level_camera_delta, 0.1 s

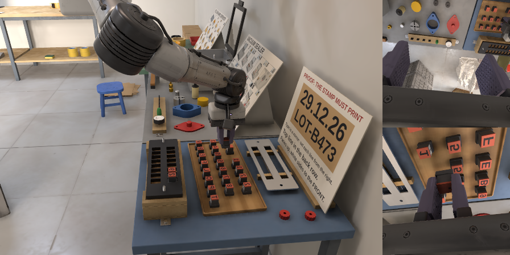R 97 454 779, 0 100 0, -99 0 -12, 17. L 135 64 1084, 0 100 0, 3 0 -100, 94. Base. Camera 546, 0 48 88, 100 0 0

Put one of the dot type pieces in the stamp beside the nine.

R461484471500500500483 L500500500 B500500500
